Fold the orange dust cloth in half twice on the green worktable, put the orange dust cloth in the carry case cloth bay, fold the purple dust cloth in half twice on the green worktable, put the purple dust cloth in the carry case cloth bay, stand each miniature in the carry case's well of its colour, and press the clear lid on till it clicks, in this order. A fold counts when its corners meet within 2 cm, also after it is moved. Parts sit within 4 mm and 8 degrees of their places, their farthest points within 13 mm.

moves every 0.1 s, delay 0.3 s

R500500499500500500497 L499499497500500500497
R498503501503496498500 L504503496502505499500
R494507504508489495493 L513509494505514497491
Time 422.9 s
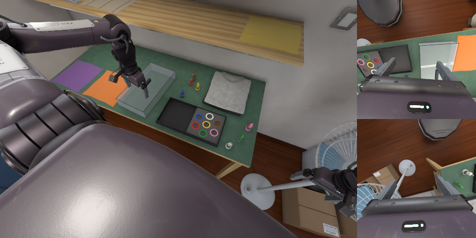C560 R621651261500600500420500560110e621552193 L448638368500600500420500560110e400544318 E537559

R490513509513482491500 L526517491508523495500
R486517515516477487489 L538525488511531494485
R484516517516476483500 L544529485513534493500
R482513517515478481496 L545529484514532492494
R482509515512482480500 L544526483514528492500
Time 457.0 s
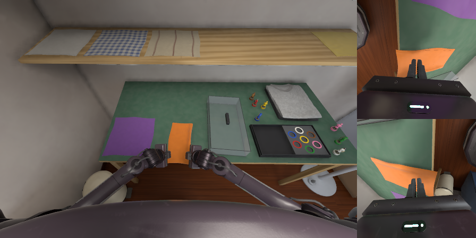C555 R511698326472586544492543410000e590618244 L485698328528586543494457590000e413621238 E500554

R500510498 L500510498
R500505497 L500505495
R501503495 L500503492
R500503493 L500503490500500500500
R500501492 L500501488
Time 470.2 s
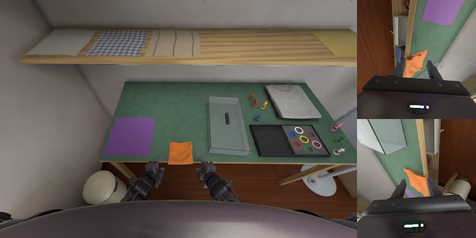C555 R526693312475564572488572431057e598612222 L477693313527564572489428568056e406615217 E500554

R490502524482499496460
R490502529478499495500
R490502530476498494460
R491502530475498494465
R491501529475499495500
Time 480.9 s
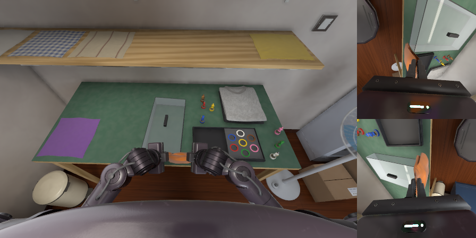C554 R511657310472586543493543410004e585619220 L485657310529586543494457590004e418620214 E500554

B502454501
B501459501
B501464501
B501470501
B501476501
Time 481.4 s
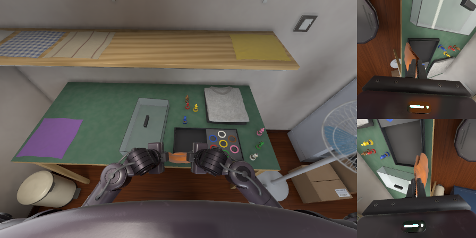C555 R510657309472586543493543410004e586619220 L485657310529586543494457590004e420620213 E500554

B501483500
B501489500
B500495500
hold
hold
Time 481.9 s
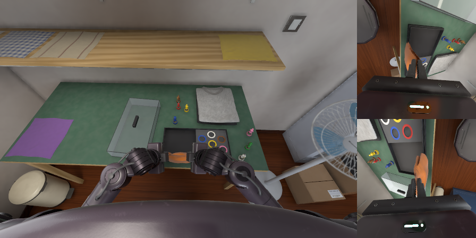C555 R510657309472585543493543410004e584619220 L485657310528586543494457590004e418620213 E500554

hold
hold
hold
L501500499
R500499499
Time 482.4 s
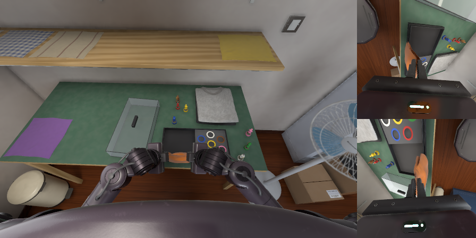C555 R511657309472586543493543410004e585619220 L485657310529585543494457590004e419620214 E500554

L499499499
hold
hold
R500500499
hold
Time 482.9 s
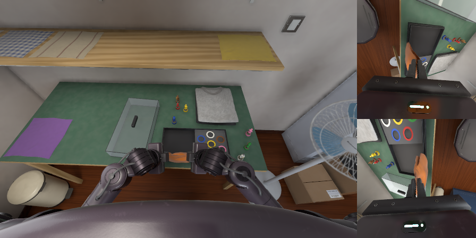C555 R511657309472586543493543410004e585619220 L485657310529586543494457590004e418620214 E500554

hold
hold
R501502512 L500502512
R501504525 L501504526500501500500
R502507538 L502506539
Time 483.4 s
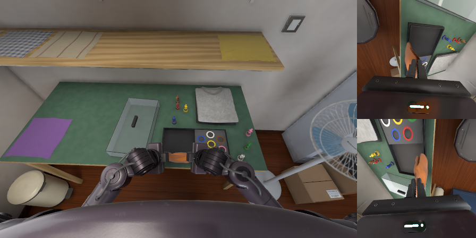C555 R511657309472586543493543410004e585619220 L485657309529586543494457590004e418620214 E500554

R503508547499501500500 L502508547
R503508550 L502508550499500500500
R503507550500501500500 L502507551499501500500
R503506549 L503507550
R503506550500501500500 L503507549
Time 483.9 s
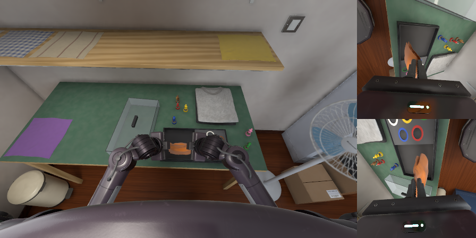C554 R511660325472586543492543410004e572625228 L486660325529586543495457590004e432626224 E500554

R503507550 L502507550500501501500
R503508548500501500500 L502508549e508491547
R503514542 L502514542
R502521530 L501521530
R501528505501501499500 L499528505501500500500
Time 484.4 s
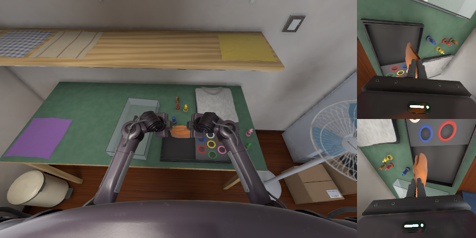C555 R513665354472586542491541409004e563624254 L488665355530587540497459591004e442625254 E500554

R500531481 L498531481
R499532467500500500500 L497532467500500500500
R499529465e507505477 L498529465
R500529468 L498530468
R499530471 L498529471
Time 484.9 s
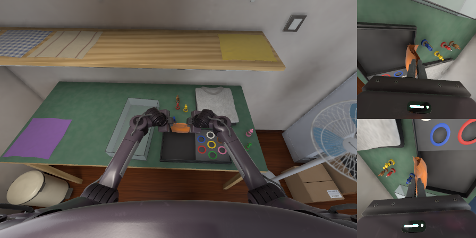C555 R513679358473587542490541409004e567623253 L488679359530587540497459591004e438624253 E500554

R499529472 L498528472
R500527472499500500500 L498527472499500500500
R500523475 L499523474
R500518479500500500527 L499518479500500500526
R500510486 L498511486e500500492
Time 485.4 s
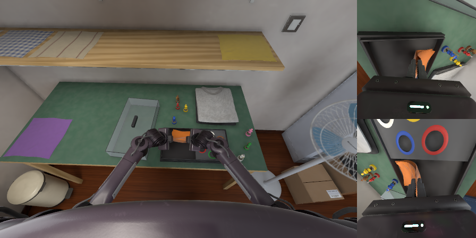C555 R513694344473587542490541409004e570625245 L488694345530587540497459591004e433626244 E500554

R500504492 L499503493e502500495
R500502495499500499500 L500500497
hold
L500499499
hold
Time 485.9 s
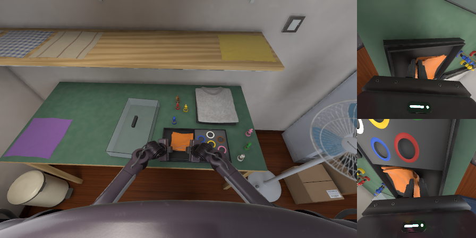C555 R513703335473587542490541409027e573625240 L487703336530587539497460592019e431626238 E500554

hold
R500499499
hold
R500493499 L499493499
R500481499 L498482499
R503477508495500498486 L498475499
R509483524488500495500 L498475499
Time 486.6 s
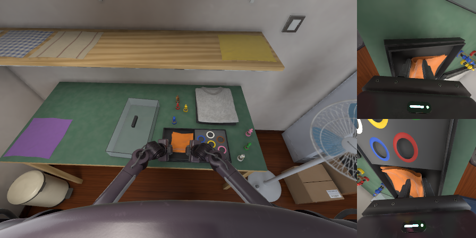C555 R512702334473587541490540409031e572625240 L487702335530587539497460592030e431626238 E500554

R512491537482500492469 L498481500
R513498542480499491500
R509506535484499493500
R505515522491499496500
R503518511497500498500 L501498497
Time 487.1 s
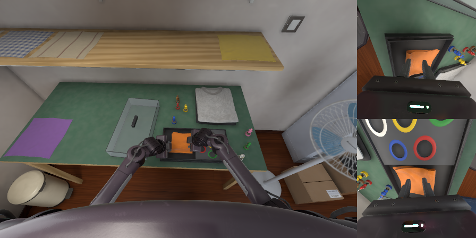C554 R516695344480594527493526404031e565624252 L486691336530587539497460591030e429626237 E500554

R503514508
R502511507
R501509507500500500500
R500506506
hold
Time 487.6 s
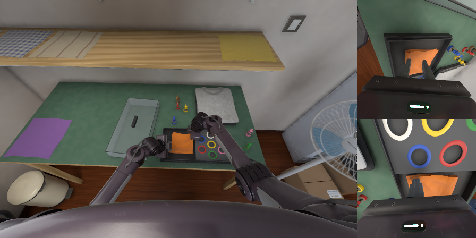C555 R519702356486598511495510401000e556616273 L486691335530587539497460592030e429626235 E500554

hold
hold
hold
hold
hold
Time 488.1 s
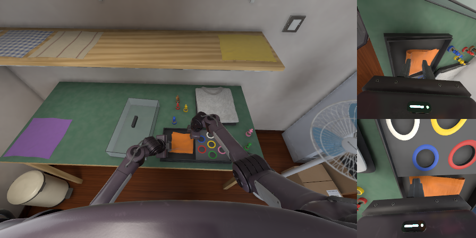C555 R519705359486599511495510401000e554613277 L486691335530587539497460592030e430626235 E500554

hold
hold
R501499498
hold
R500499498
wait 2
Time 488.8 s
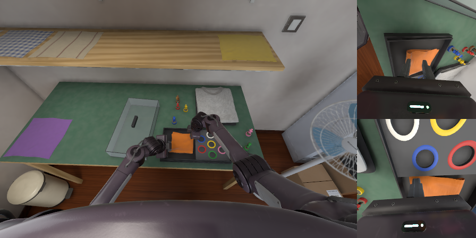C555 R519705359486598511495510401000e555614277 L486691335530587539497460592030e430626235 E500554

R500486498 L498490498500499501500
R502472495501501500510 L494480496499498501505
R509467484503503499500 L484478489498494503500
R515469471504506498521 L474480481497489504511
R520472462506509498500 L466482477496487505500
R523475457507509498532 L463484476496485506511
R524479456507509498500 L463487477497484506500
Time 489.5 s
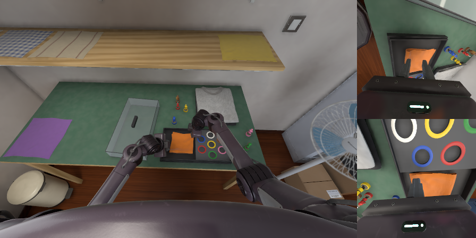C555 R521695355487598513493512401000e558618269 L483685333526588539494461592030e428626231 E500554

R524480457507510498520 L463489478498485506503
R524481456507510499500 L469491482498488505500
R523481457507509499507 L478493486499491504500
R519484463506508499500 L489496492500495502500
R514488472505506500500 L497498497
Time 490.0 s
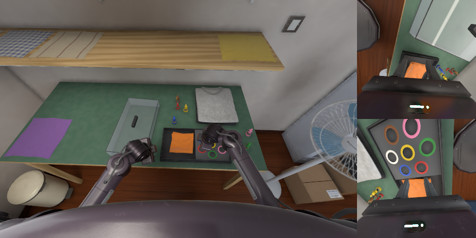C555 R533682334495596527477526406043e572625240 L463677321506592538472465589050e419622220 E500554

R508494484503503500500
R503498495
hold
hold
hold
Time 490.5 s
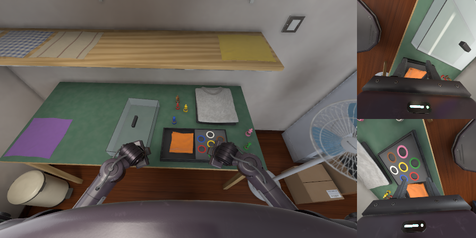C554 R542674318500593538466535413050e590617223 L457674318500593538466465587050e414619218 E500554

hold
L500499498
L500500498
hold
hold
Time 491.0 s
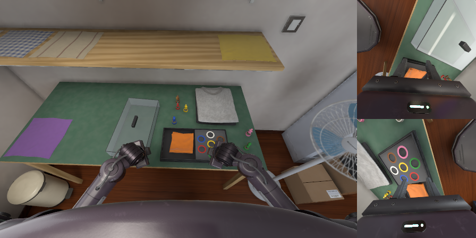C555 R542674317500593538466535413050e590617222 L457675318500593538466465587050e415619217 E500554

hold
B503501499
B513503497
B526506494
L499501503 B536508491
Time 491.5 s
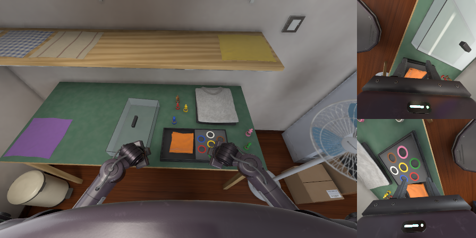C554 R542674318500593538466535413050e590617223 L457675318500593538466465587050e414619218 E500554

L498502505 B537508491
B531507493
B518504496
hold
hold
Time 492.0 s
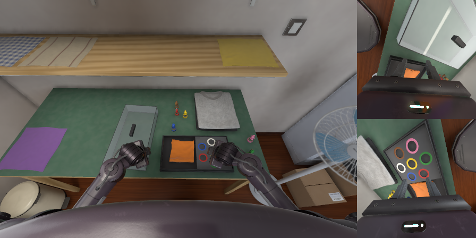C555 R542675317500593537466535413050e590617220 L457675317500593537466465587050e415619215 E500554

hold
hold
hold
hold
hold
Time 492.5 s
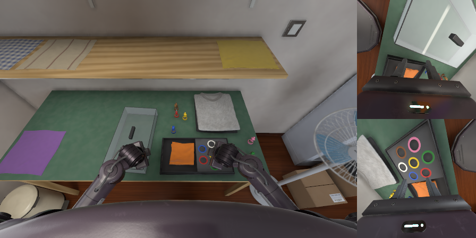C554 R542674318500592538466536413050e590617224 L457674318500592538466464587050e413619219 E500554

hold
hold
hold
L509503506498503500497
L519508513496505501494
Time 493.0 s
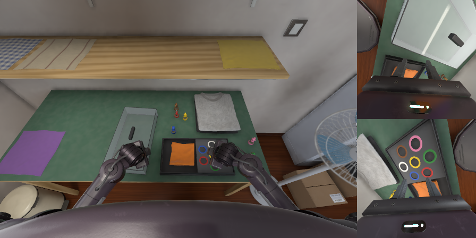C555 R542674317500593537466535413050e590617222 L457675317500593538466465587050e414619217 E500554

L529511519494508502500
L535512522493510501491
L538512523493511501500
L538513523493512501497
L538513523493512500500
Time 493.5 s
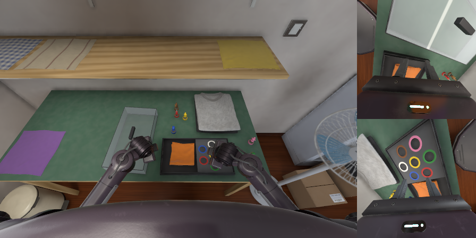C555 R542674318500593537466535413050e590617222 L466679324502595531475470592041e421623225 E500554

L537514522492511499500
L532521519490509499500
L526528515489506500500
L517528508490503500500
L508523503492501499497
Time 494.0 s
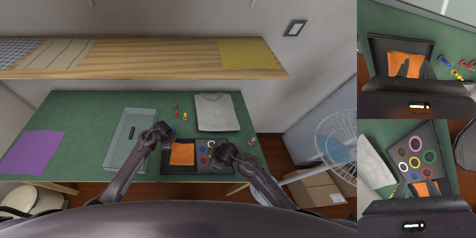C555 R542674317500593538466535413050e590617222 L487687337506599515496485599038e440626247 E500554

L502513499495500499500
L499503498499500500500
hold
hold
hold
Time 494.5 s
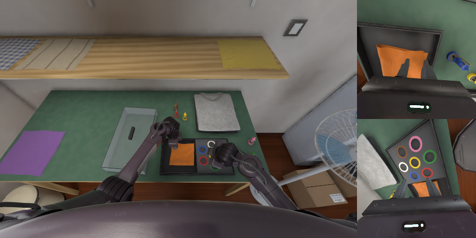C555 R542674317500593537466535413050e590617221 L494698340507600500500500600035e451621263 E500554

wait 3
L499499500
hold
L499499500
hold
hold
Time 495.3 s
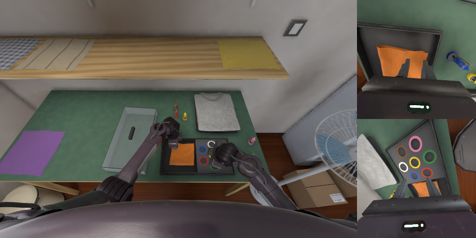C555 R542674317500593538466535413050e590617222 L494699341507600500500500600035e451621263 E500554

L496505497501500501465
L493510496501500502500
L492511496501500503500
L494509498
L497508499
L499506499
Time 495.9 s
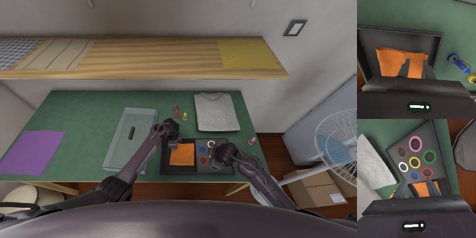C555 R542674317500593537466535413050e590617222 L492701340505600501500499600035e450621263 E500554

hold
hold
hold
L500501500
L500500502
L501500503
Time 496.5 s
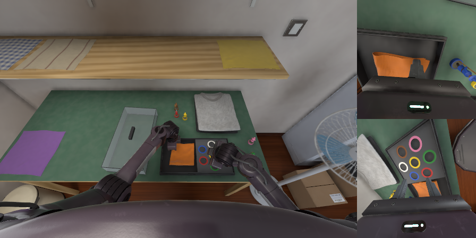C555 R542674317500593538466535413050e590617222 L491705340504600502500498600000e449621264 E500554

L501500504
L501500504
hold
L500498500
L499492499
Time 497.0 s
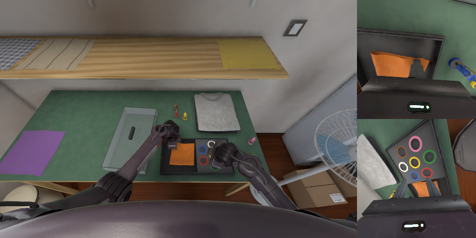C555 R542674317500593538466535413050e590617222 L492705341504600502500498600000e450620266 E500554

L500486498
L503483496499500498500
L504484495499500497500
L502490496499500498500
hold
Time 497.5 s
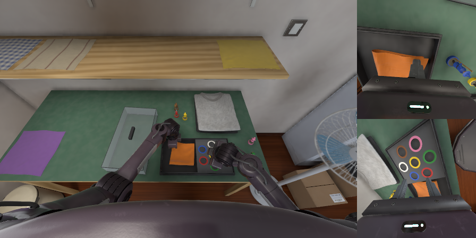C555 R542674317500593537466535413050e590617222 L492702342504600502500498600000e450620265 E500554

hold
hold
L500499499
hold
hold
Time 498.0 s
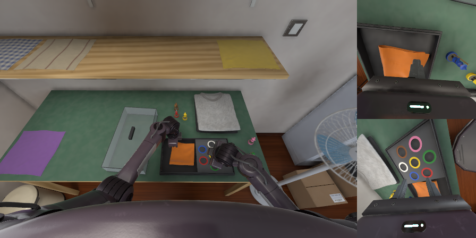C555 R542674317500593537466535413050e590617222 L493698341506600500500500600000e451621263 E500554

hold
L497506503500500501500
L496512507500500502500
L496513508500500502500
L497512505
L498509501499500501500
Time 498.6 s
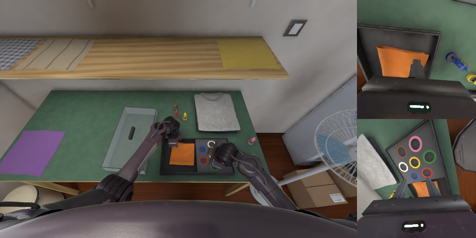C555 R542674317500593538466535413050e590617222 L493700342505600500500500600000e451620264 E500554

L498506499
L498503497
L498501496
L497501495
L497501494
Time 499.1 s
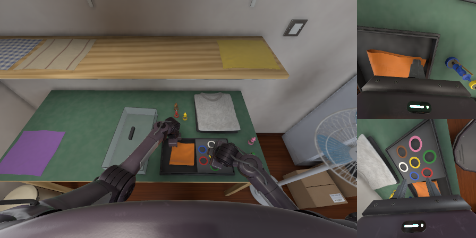C555 R542674317500593538466535413050e590617222 L492705344503600499500501600000e452618270 E500554

L497501495
L498500496
L498493497
L500485497501500499500
L504481496502500497500
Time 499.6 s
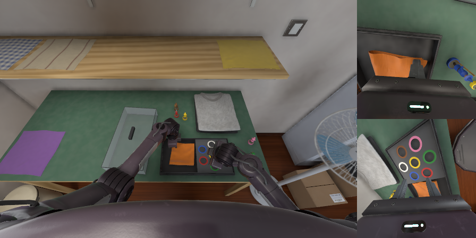C555 R542675317500593537466535413050e590617222 L491705342503600499500501600000e451618268 E500554

L506484493501500497500
L504490495500500498500
hold
hold
hold
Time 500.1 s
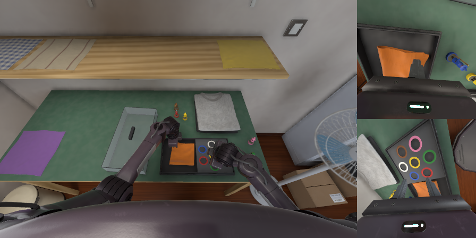C555 R542674317500593538466535413050e590617222 L493698341507600501500499600000e450621263 E500554

hold
hold
L497498500500500495500
L493497501501500490500
L490496502501499485500
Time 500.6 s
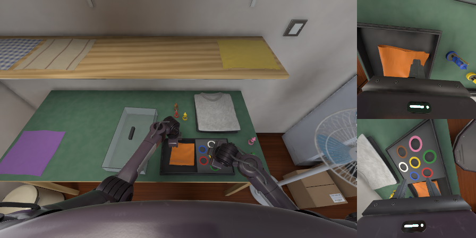C555 R542674317500593537466535413050e590617222 L494698340507600500500500600000e451621263 E500554

L488495503501500481500
L487495502502500480500
L487495502502500481500
L489495502501500484500
L493495502500500489500
